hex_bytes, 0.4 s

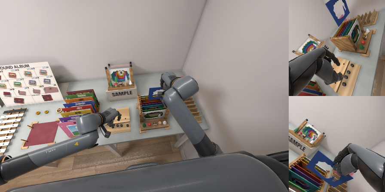R 107 486 400, -4 98 22, -16 -22 96, 0, tips 16 42 122, 24 54 124, 6 53 124, -14 43 56. L -170 638 264, 1 100 0, -45 0 -89, 12, tips 17 -26 123, 25 -67 124, 6 -43 74, -13 -40 66. Base. Head -8 55. Camera 776, 0 82 57, 100 0 0

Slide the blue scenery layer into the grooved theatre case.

A4A67C81C800800800FFF800800800800800800800800800800800800800800800800800800DF1800800800800800800800800800800800800800800800800800
